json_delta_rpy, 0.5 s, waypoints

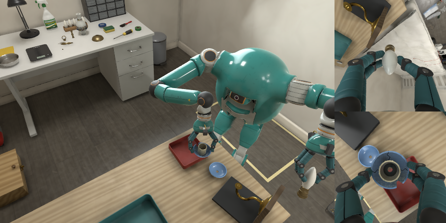R 489 -18 108, 35 26 -90, 59 -80 0, 72, tips 0 -47 146, 12 44 147, -12 40 147. L 507 369 301, 48 15 -87, -40 91 -7, 25, tips 0 22 146, 12 -20 146, -12 -21 146. Base. Camera 1078 207 968, -57 -41 -71, -59 80 1

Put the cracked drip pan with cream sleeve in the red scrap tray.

{"right": {"position": {"x": -23.0, "y": -76.1, "z": -28.8}, "rotation": {"roll": -0.2, "pitch": 0.4, "yaw": -5.9}, "grip": 0.45, "thumb": {"thumb_x": 0.0, "thumb_y": 8.9, "thumb_z": -0.1}, "index": {"index_x": 0.0, "index_y": -8.0, "index_z": -0.3}, "middle": {"middle_x": 0.0, "middle_y": -6.6, "middle_z": -0.5}}, "left": {"position": {"x": -0.1, "y": -0.1, "z": 0.4}, "grip": 0.08, "thumb": {"thumb_x": 0.0, "thumb_y": -17.1, "thumb_z": -6.9}, "index": {"index_x": 0.0, "index_y": 12.0, "index_z": -3.0}, "middle": {"middle_x": 0.0, "middle_y": 11.4, "middle_z": -3.5}}, "base": {"forward": -0.1, "left": -0.1, "turn_left": 0.0}}
